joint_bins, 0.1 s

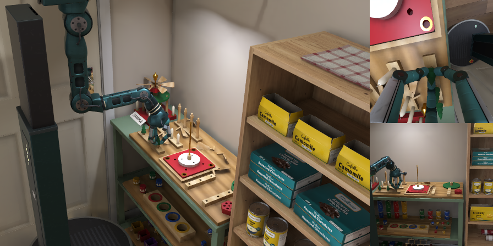R joints 12 -8 105 -19 -62 -150, 384 -96 71, 0 0 -100, -79 62 0, 14, tips 0 -15 151, 13 7 152, -14 8 152. Torso joints 792. Base. Camera -426 -1694 1193, 44 75 -50, 87 -49 4

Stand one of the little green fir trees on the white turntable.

139 133 127 125 120 135 0 128 128 128 128 128 128 128 128 128 128 128 128 128
